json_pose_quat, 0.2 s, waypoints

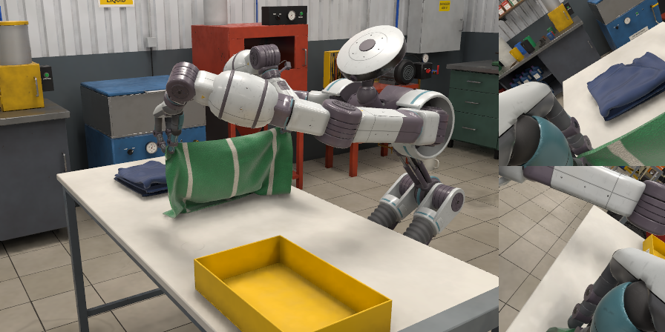R 507 -57 248, -1 -10 -99, 3 99 -10, 0, tips 21 42 155, 31 61 154, 5 60 154. L 936 -74 246, 0 -10 -100, -8 99 -10, 0, tips 21 -48 153, 32 -63 155, 6 -63 154. Base. Camera 1619 1398 658, -53 -80 -29, -83 55 -1
{"right": {"position": [0.507, -0.057, 0.248], "rotation": [0.006, -0.013, -0.999, 0.051], "gripper": 0.000, "thumb": [0.021, 0.042, 0.155], "index": [0.031, 0.061, 0.154], "middle": [0.005, 0.060, 0.154]}, "left": {"position": [0.936, -0.074, 0.246], "rotation": [0.001, 0.038, -0.998, 0.049], "gripper": 0.000, "thumb": [0.021, -0.048, 0.153], "index": [0.032, -0.063, 0.155], "middle": [0.006, -0.063, 0.154]}, "base": [0.000, 0.000, 0.000]}

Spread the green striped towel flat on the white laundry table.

{"right": {"position": [0.507, -0.033, 0.227], "rotation": [0.008, -0.007, -1.000, 0.022], "gripper": 0.001, "thumb": [0.025, 0.078, 0.141], "index": [0.028, 0.042, 0.146], "middle": [0.007, 0.051, 0.149]}, "left": {"position": [0.937, -0.049, 0.225], "rotation": [0.005, 0.043, -0.999, 0.028], "thumb": [0.025, -0.077, 0.141], "index": [0.028, -0.042, 0.146], "middle": [0.007, -0.055, 0.150]}}
